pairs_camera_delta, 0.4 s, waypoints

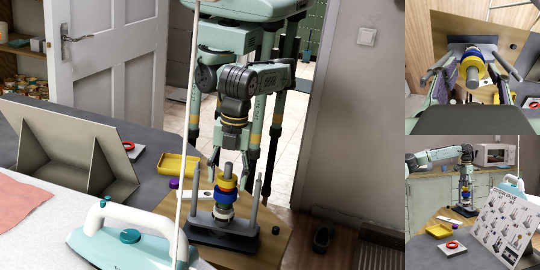R 60 105 1157, -8 90 43, -97 -16 16, 65. Camera 760, 8 -90 -43

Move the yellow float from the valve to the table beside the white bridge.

position x=+0 y=+0 z=+0 rotation rx=+0.0 ry=+0.0 rz=-0.1 grip=-22
